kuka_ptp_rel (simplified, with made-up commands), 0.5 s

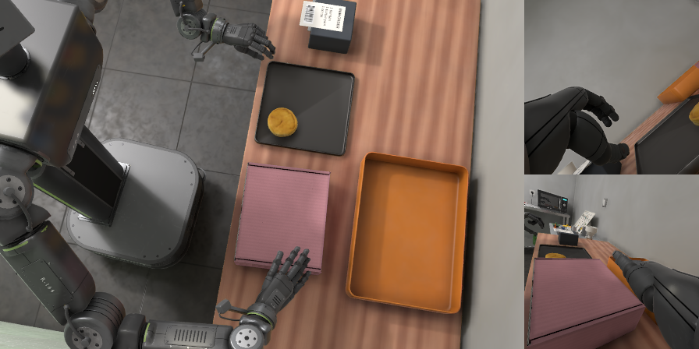R joints 43 40 -37 66 109 -71 -44, 561 -203 128, -23 50 -84, 63 73 27, 24, tips 47 87 63, 22 118 85, 4 129 86, -14 119 86, -34 103 72. L joints 17 80 -79 116 -79 -63 141, 423 327 94, 80 -7 -60, -59 7 -80, 32, tips 12 -17 104, 20 -61 105, 5 -62 105, -9 -34 56, -18 -33 51. Torso joints 801. Base. Camera 564 -309 1284, -6 26 -96, 97 23 0

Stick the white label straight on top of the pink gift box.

R: PTP_REL {A1 2.52, A2 1.28, A3 -4.53, A4 -6.27, A5 4.34, A6 -1.42, A7 -24.58}
R: GRIP(23.8)
L: PTP_REL {A1 0.49, A2 0.86, A3 0.97, A4 -15.56, A5 -2.39, A6 -1.40, A7 16.27}
L: GRIP(32.0)
